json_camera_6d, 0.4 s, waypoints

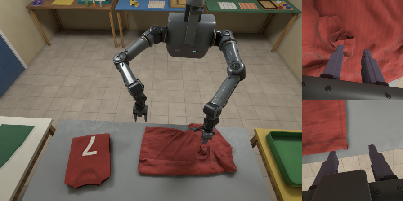R -73 136 1188, -1 75 67, -100 -4 4, 60. L 356 266 1134, 0 71 71, 9 -70 71, 35. Base. Camera 1937, 0 -65 -76
{"right": {"position": [-0.073, 0.136, 1.188], "rotation": [-0.057, 0.664, -0.746, -0.998, -0.044, 0.037], "gripper": 0.060}, "left": {"position": [0.356, 0.266, 1.134], "rotation": [-0.996, -0.060, 0.062, 0.087, -0.704, 0.705], "gripper": 0.035}, "base": [0.000, 0.000, 0.000]}

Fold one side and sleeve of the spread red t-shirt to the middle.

{"right": {"position": [-0.073, 0.136, 1.188], "rotation": [-0.057, 0.664, -0.745, -0.998, -0.044, 0.037], "gripper": 0.060}, "left": {"position": [0.365, 0.336, 1.198], "rotation": [-0.996, -0.067, 0.066, 0.094, -0.704, 0.704], "gripper": 0.035}, "base": [0.000, 0.000, 0.001]}
